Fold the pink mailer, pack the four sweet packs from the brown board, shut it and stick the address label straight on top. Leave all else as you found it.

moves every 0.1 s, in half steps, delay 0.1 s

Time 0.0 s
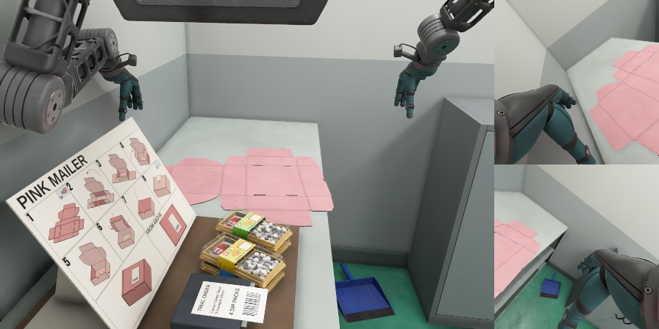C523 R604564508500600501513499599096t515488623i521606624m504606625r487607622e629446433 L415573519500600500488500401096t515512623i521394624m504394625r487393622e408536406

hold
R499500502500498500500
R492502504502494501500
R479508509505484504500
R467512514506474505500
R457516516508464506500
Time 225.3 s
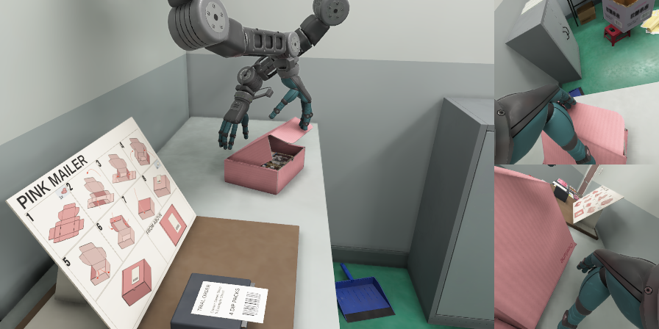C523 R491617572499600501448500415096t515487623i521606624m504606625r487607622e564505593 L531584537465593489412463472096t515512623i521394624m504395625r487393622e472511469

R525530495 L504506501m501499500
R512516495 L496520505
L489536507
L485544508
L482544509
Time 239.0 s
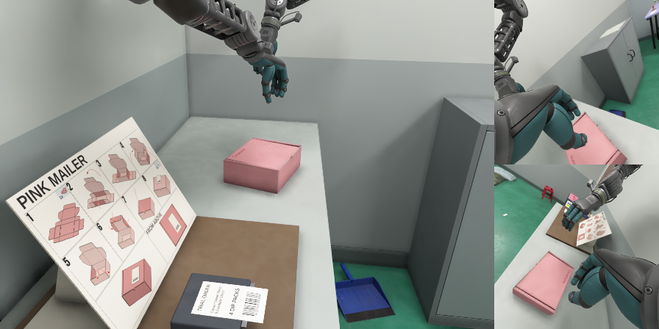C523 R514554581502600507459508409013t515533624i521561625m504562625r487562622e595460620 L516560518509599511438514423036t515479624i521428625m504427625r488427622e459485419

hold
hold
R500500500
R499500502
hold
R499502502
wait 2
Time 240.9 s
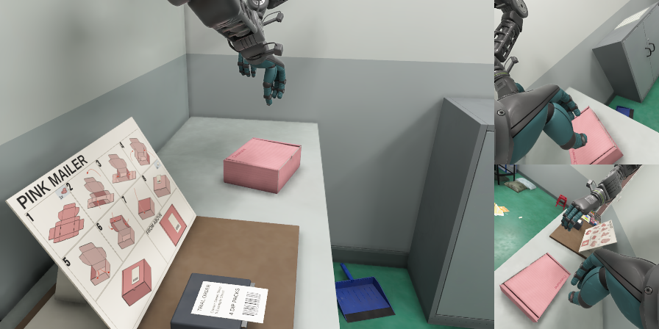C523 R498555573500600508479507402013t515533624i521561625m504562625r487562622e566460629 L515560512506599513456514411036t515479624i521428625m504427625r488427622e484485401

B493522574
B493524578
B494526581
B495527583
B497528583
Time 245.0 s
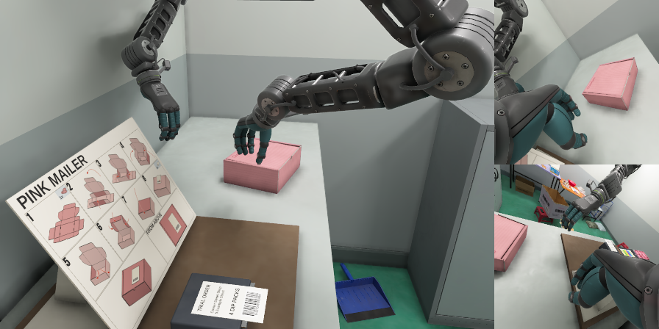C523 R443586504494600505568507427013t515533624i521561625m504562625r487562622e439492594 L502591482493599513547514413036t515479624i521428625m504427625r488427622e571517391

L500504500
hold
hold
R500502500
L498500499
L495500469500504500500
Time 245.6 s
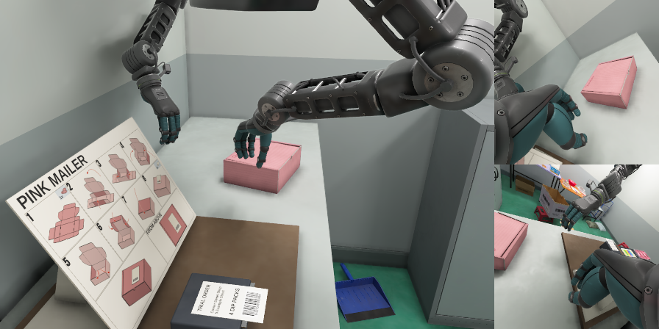C523 R443587504494600505568507427013t515533624i521561625m504562625r487562622e439493594 L502592482493599513547514413036t515479624i521428625m504427625r488427622e571518391

L491502427502508501500
L489506399502512501500
L488504393503512500500
L487504397503512500500
L487504397503512500500
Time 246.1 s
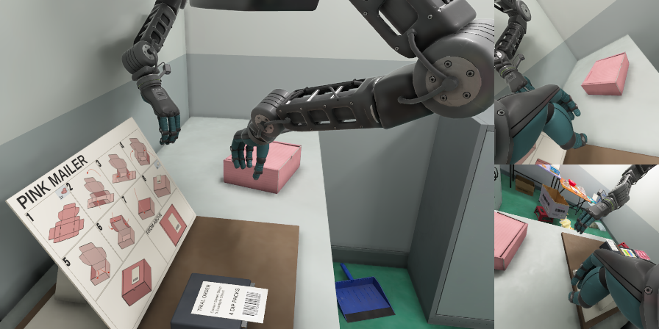C523 R443587504494600505568507427013t515533624i521561625m504562625r487562622e439493594 L499593462494599515539516409036t515479624i521428625m504427625r488427622e560513364

L487504397502512501500
L487504397502512501500
L487504397503512500500
L487504397501510498500
L488504400501510498500
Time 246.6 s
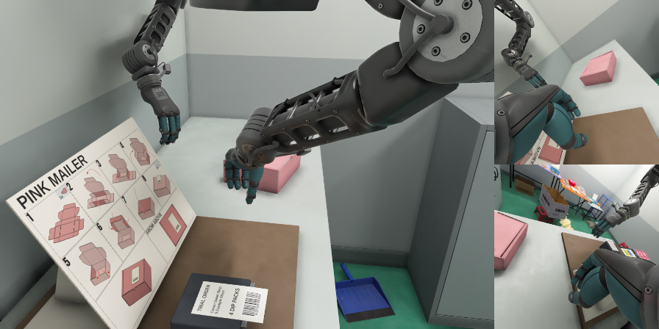C523 R443587504494600504568507427013t515533624i521561625m504562625r487562622e439493594 L496594434495598517528518406036t515479624i521428625m504427625r488427622e545497342

L491506403501510498500
L488504403502512501500
L488502400502512501500
L486502399503512500500
L486504396503512500500
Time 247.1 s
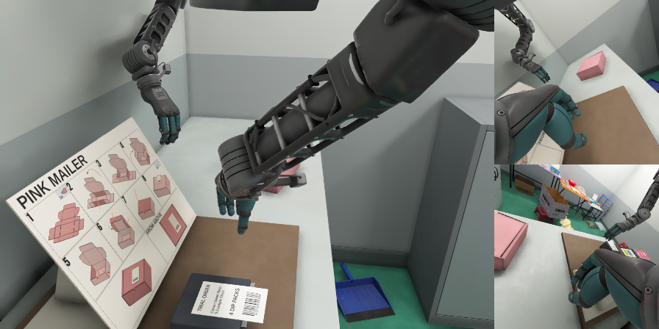C523 R443587504494600505568507427013t515533624i521561625m504562625r487562622e439493594 L493595407496598518519519404036t515479624i521428625m504427625r488427622e543486336

L487504397504512501500
L487502397502512501500
L489502420502508501500
L495502462500504500500
hold
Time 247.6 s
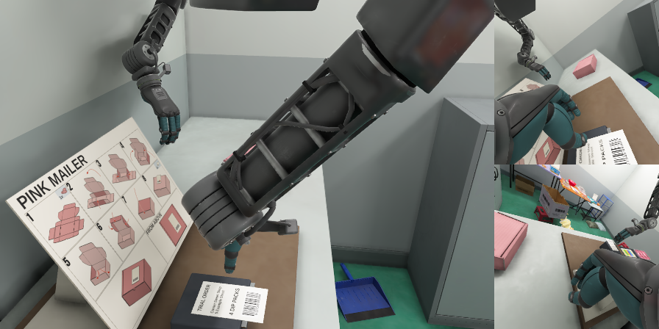C523 R442587504494600504568507427013t515533624i521561625m504562625r487562622e439493594 L490595383497598521509521403036t515479624i521428625m504427625r488427622e542483335

hold
hold
L500500500
hold
L499502502
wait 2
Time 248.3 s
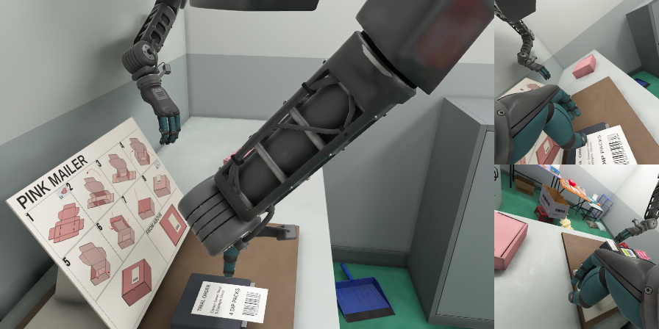C523 R443587504494600505568507427013t515533624i521561625m504562625r487562622e439493594 L490595384498598521509521403036t515479624i521428625m504427625r488427622e542483335

hold
L529506472514494502500
L555512444529486503500
L568516429533482507500
L563516432533482507500t500495500i500505500m500505500r500505500
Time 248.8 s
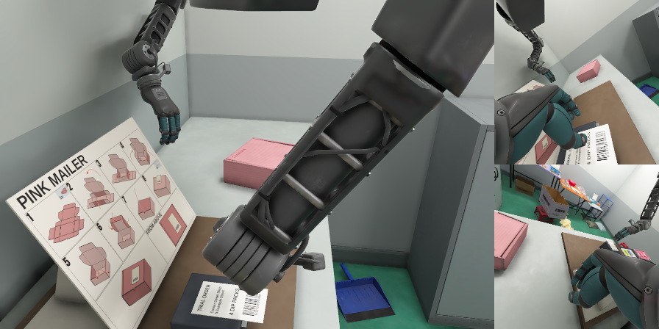C523 R443587504494600504568507427013t515533624i521561625m504562625r487562622e439493594 L499597375493593536516537408036t515479624i521428625m504427625r488427622e544484336

L559520440533484507500
L552524445533486507500m500505500r500505500
L538534456532486509500t500499500i500501500m500501500r500504500e497592537
L522542468531488510500t500495499i500503499m500501499e492614553
L516542482528490508500t500499500i500501500m500501500r500501500e478612557
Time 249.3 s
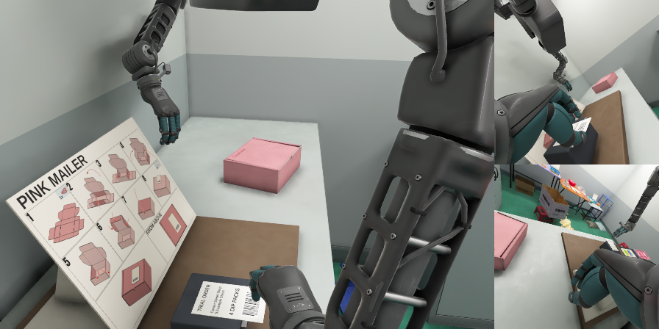C523 R443587504494600505568507427013t515533624i521561625m504562625r487562622e439493594 L510604362479577561523564427026t515474624i521433625m504432625r488434622e543504344

L510538485523492507500t500494499i500503500m500502500e456602555
L502532491519494506500t501490498i500505499m500503500e442590553
L484524513514496502500t500498500i500501500m500501500e452562541
L468516528510500501500t500504501i500498500e477532527
L465508528i500497501e504510514
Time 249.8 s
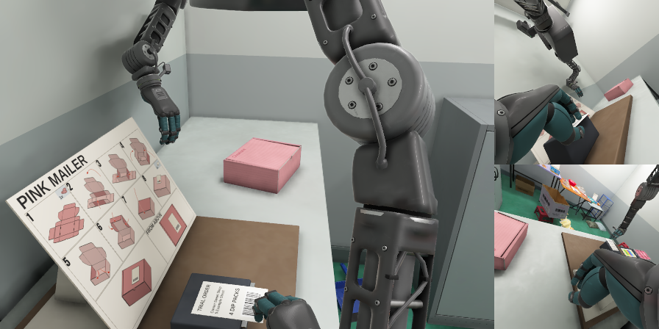C523 R443587504494600505568508427013t515533624i521561625m504562625r487562622e439493594 L508611363472564571523577440018t515468624i521436625m504435625r488433622e533524356

L471502528e519498506
L475500526e521492503
L478500523e519496503
L487500515e513498503
Le504500501
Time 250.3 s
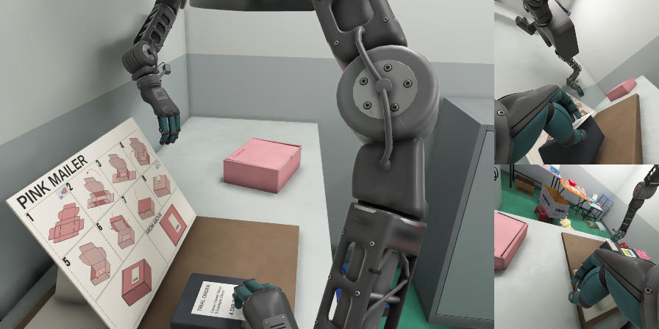C523 R443587504494600505568507427013t515533624i521561625m504562625r487562622e439493594 L502611370473564572523577440023t515472624i521434625m504434625r488433622e537523357

hold
Lt500495500i500505500m500504500r500505500
hold
Lt500495500i500505500m500504500r500505500
Lt500496500i500505500m500504500r500505500
Lt500496500i500505500m500504500r500505500
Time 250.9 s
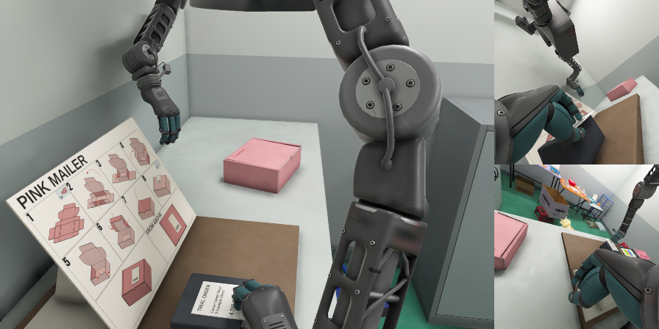C523 R443587504494600505568507427013t515533624i521561625m504562625r487562622e439493594 L502611370472564572523577440013t515467624i521440625m504438625r488439622e537523357

Lt500496500i500505500m500505500r500505500
Lt500496500i500506500m500505500r500505500
Lt500496500i500501500m500502500r500501500
Lt500495500m500500499
Lt500498499i500504499m500502499r500502499
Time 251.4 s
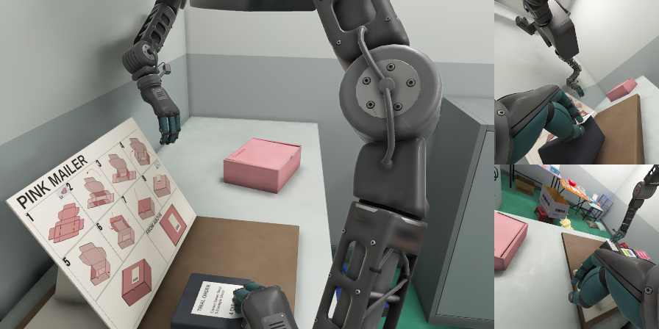C523 R443587504494600505568507427013t515533624i521561625m504562625r487562622e439493594 L502611370472564572523577440005t515463625i521444626m504442626r488442623e537523357

Lt500494498i499508498m500504499r500504498
Lt501490496i499512496m500506498
Lt501487495i499511496m500506498r501504498
hold
hold
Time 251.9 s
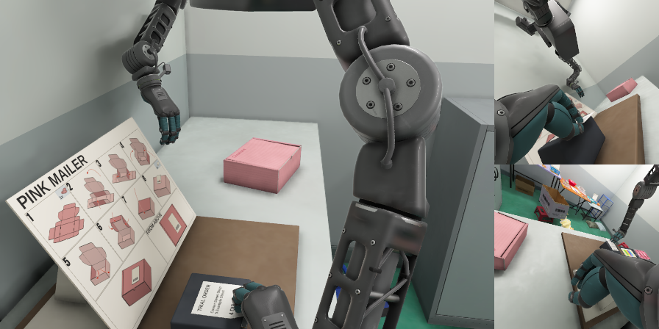C523 R443587504494600505568507427013t515533624i521561625m504562625r487562622e439493594 L502611370472564572523577440000t516460624i521447626m504443626r487442622e537523357

L500494500
L500488500
L501484498
L503482497
L501482498e520488501
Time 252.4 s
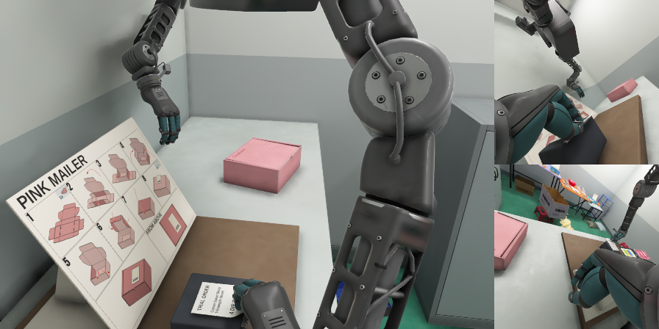C523 R443587504494600505568507427013t515533624i521561625m504562625r487562622e439493594 L502608370473564572523577440000t516459623i521447625m504446625r488445621e541520355

L501482498e521488503
L502474501
L501464498
L501458498
L502458501e534468494
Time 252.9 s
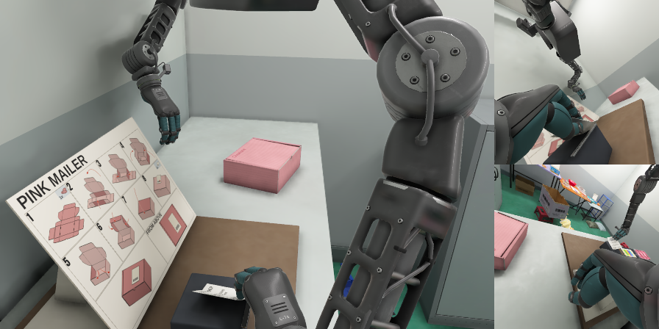C523 R443587504494600505568507427013t515533624i521561625m504562625r487562622e439493594 L502601369473564571523576440000t516458623i521447625m504446625r488445621e548513353

L503456505t500492497i499510496e538470501
L507454514e541466504
L512448520e546458505
L516448524r499500500e546458508
L511466518e530474507
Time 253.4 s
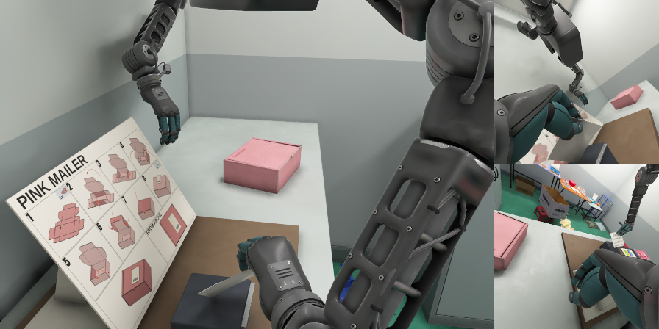C523 R443587504494600505568507427013t515533624i521561625m504562625r487562622e439493594 L504588373473565571523576440000t516458623i521448625m504446625r488445621e559503354

Le510492503
hold
hold
hold
R501500498
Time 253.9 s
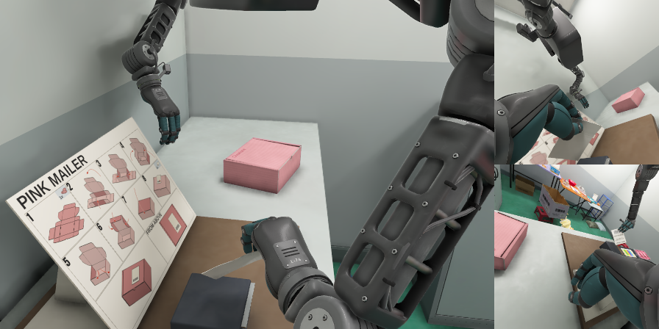C523 R443587504494600505568507427013t515533624i521561625m504562625r487562622e439493594 L505585374473564571523576440000t515458623i521448625m504446625r487445621e560502354

R503504497498504499500
R508506494495510496500e499498502
R512510492494514495500e494496500
R516512490494518495500e502498501
R520514486490522494500e504498501
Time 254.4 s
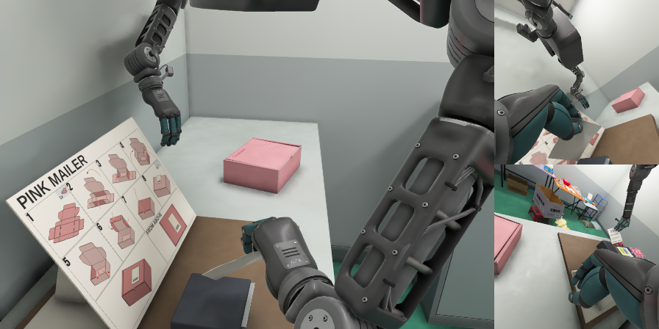C523 R444589503497600502562503421013t515533624i521561625m504562625r487562622e439493594 L505585374472564571523577440000t515458623i521448625m504446625r487445621e561502354

R524516484488528492500e506498502
R523516485489532491500e506498502
R524516487488536490500e507498501
R525518489486540488500e509498502
R525518492486542488500e509498502
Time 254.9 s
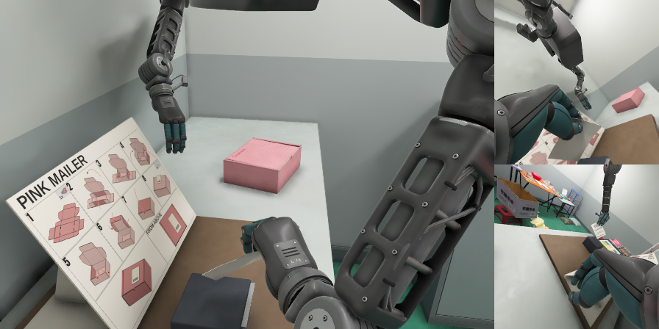C523 R451593498504600491537490407013t515533624i521561625m504562625r487562622e441493595 L505585374472564571523577440000t515458623i521448625m504446625r487445621e560502354

R524516497486544488500e509498502
R523514501486548488500e507496504 Lt500493498m501503498
R521512510486550488500e507496504
R520508517486550488500e507496504
R518508526489550491500e510496503
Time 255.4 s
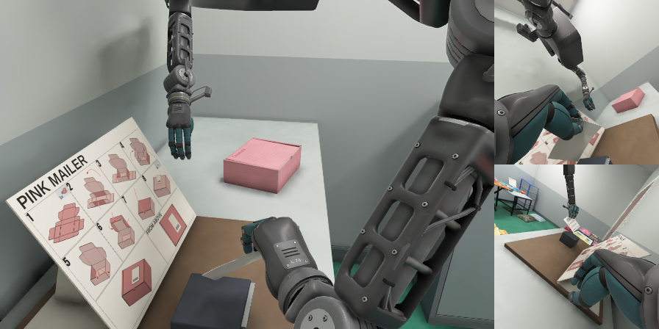C523 R457597499508597475493476403013t515533624i521561625m504562625r487562622e443492596 L505585374472564571523577440000t515459623i520448625m505447624r487445621e561502354

R523506538489550491500e510494503
R541510563496550486500e509490505
R568514599506548481500e505484507
R590512632514546478500e499478507
R597502651521544478500e499476507
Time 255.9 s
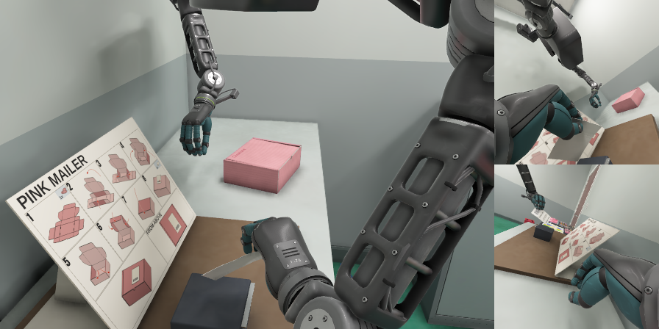C523 R469599516508595470448478418013t515533624i521561625m504562625r487562622e445488597 L505585374472564571523577440000t515459623i520448625m505447624r487445621e561502354

R589490657526540482500e498476506
R581476658528534489500e498476506
R571464652528528495500e496478505
R560456643527522496500e495482503
R547450630525518498500e495480503
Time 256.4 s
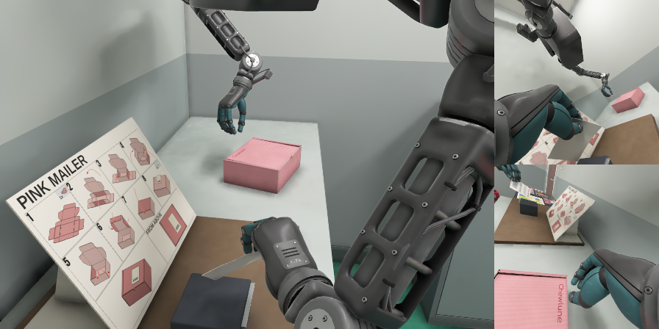C523 R492594558512599488422502437013t515533624i521561625m504562625r487562622e444482598 L505585374472564571523577440000t515459623i520448625m505447624r487445621e560502354

R538448616523514501500e497482503
R528450600520510501500e496486502
R521456581516508503500e496490502
R514464561513506503500
R509474542509504502500
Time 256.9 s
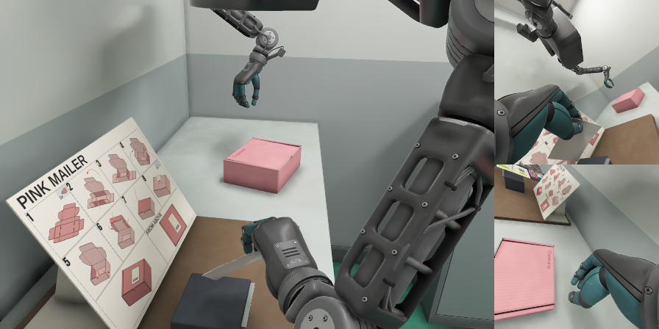C523 R500581586511599504416511447013t515533624i521561625m504562625r487562622e443479599 L505585374472564571523577440000t515459623i520448625m505447624r487445621e561502354

R505486522
R501494508503500500500
hold
hold
hold
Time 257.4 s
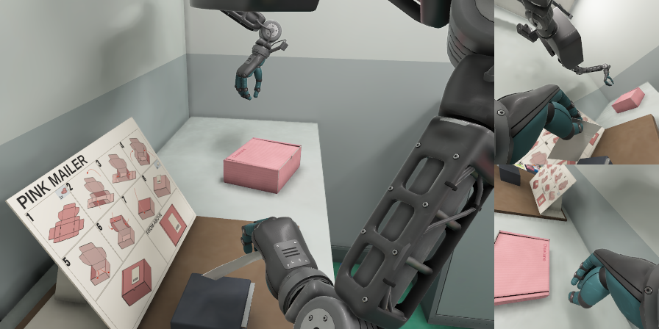C523 R501578591510599508415513449013t515533624i521561625m504562625r487562622e442478599 L505585374472564571523577440000t515459623i520448625m505447624r487445621e561502354

hold
hold
R501500498
hold
Lt500492497i500510496m499502499
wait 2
R500544500e513526498 L502500547e520504522
R500586500e525554492 L502500593500504500500e534500534
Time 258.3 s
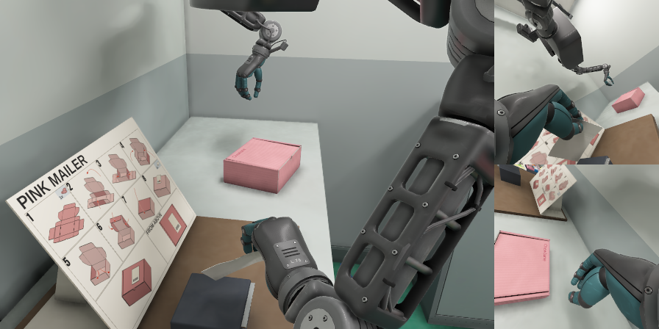C523 R501579591511599508415513449013t515533624i521561625m504562625r487562622e443480599 L505585375472565571523576440000t515459623i522448625m503446624r487445621e562502356

R499606502e535562490 L505500615500506500500e532496530
R498598499502500501500 L502500609500506500500e525496524
R498562499 L502500609502504501500e522498524
L504500613502504501500
L502498612500506500500
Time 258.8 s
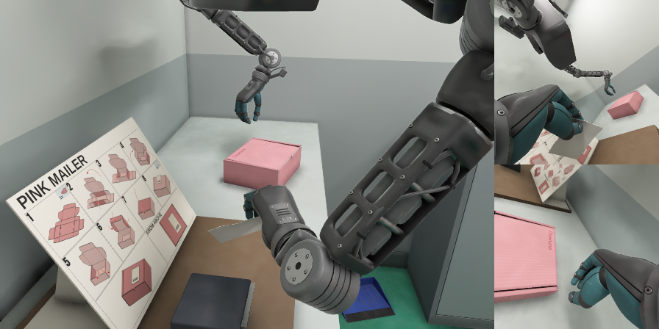C523 R501600590510599508415512449013t515533624i521561625m504562625r487562622e450491597 L506585404475564573520577439000t515459623i522448625m503446624r487445621e569502363

L503498610500506500500
L505500609500506500500e507510519
R500500500 L503500610m501502500r501501500e501514517
L502500609500504500500
L503500610500506500500
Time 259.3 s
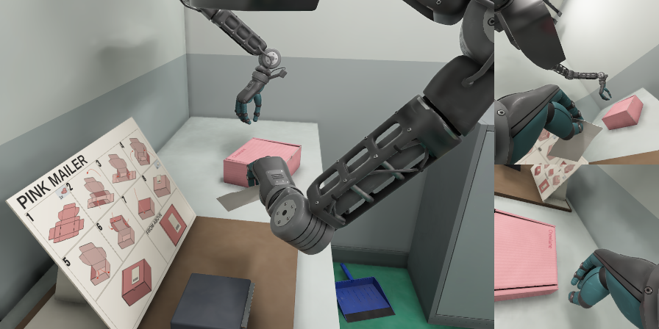C523 R501600591510599508415512449013t515533624i521561625m504562625r487562622e450490597 L507585434479564574517577438000t515459623i522448625m504446625r488445621e572505370

L503500610500506500500
L502498609500506500500r500502499
L502498609500506500500
L502500609500506500500e495532543
L502500609500504500500e494532544
